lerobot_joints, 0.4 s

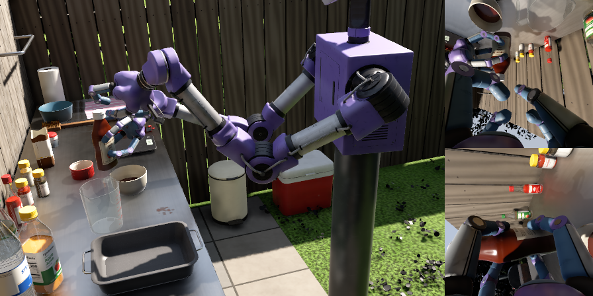R joints 39 0 75 -145 69 -24, 857 -68 208, 67 70 -24, -63 37 -69, 61, tips 0 -39 177, 40 -3 176, -4 42 177, -45 4 178. L joints 53 -12 92 54 -117 -24, 788 62 364, 69 -44 -58, 4 81 -58, 15, tips 0 0 179, 34 0 132, 0 -34 132, -34 0 132. Camera 519 1385 810, -4 -91 -41, -100 7 -6
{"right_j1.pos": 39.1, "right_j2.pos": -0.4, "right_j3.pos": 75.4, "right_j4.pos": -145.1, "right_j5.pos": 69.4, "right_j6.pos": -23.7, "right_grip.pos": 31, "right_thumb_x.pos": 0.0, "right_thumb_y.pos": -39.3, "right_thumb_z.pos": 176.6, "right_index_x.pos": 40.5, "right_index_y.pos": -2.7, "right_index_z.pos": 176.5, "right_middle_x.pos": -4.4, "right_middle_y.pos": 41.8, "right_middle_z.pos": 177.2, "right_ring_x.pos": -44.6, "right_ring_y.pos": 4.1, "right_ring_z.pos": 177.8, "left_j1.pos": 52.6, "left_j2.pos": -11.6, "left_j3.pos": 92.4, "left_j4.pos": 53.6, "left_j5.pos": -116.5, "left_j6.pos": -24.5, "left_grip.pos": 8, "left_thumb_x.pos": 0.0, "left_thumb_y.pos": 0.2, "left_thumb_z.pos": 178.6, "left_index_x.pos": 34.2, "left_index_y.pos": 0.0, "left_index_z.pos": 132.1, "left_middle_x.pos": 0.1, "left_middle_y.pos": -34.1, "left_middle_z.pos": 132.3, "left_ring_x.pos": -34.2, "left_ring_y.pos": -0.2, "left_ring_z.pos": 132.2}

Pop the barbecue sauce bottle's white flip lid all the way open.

{"right_j1.pos": 38.9, "right_j2.pos": -4.1, "right_j3.pos": 76.7, "right_j4.pos": -150.2, "right_j5.pos": 68.3, "right_j6.pos": -20.8, "right_grip.pos": 24, "right_thumb_x.pos": -1.0, "right_thumb_y.pos": -22.2, "right_thumb_z.pos": 168.7, "right_index_x.pos": 17.5, "right_index_y.pos": 14.8, "right_index_z.pos": 165.5, "right_middle_x.pos": 7.6, "right_middle_y.pos": 12.8, "right_middle_z.pos": 163.2, "right_ring_x.pos": -13.6, "right_ring_y.pos": -16.9, "right_ring_z.pos": 162.8, "left_j1.pos": 60.9, "left_j2.pos": -15.4, "left_j3.pos": 78.7, "left_j4.pos": 57.1, "left_j5.pos": -122.7, "left_j6.pos": -16.4, "left_grip.pos": 7, "left_thumb_x.pos": 0.0, "left_thumb_y.pos": -0.6, "left_thumb_z.pos": 178.1, "left_index_x.pos": 34.4, "left_index_y.pos": -0.2, "left_index_z.pos": 132.4, "left_middle_x.pos": -0.1, "left_middle_y.pos": -34.0, "left_middle_z.pos": 132.9, "left_ring_x.pos": -34.3, "left_ring_y.pos": -0.1, "left_ring_z.pos": 132.1}
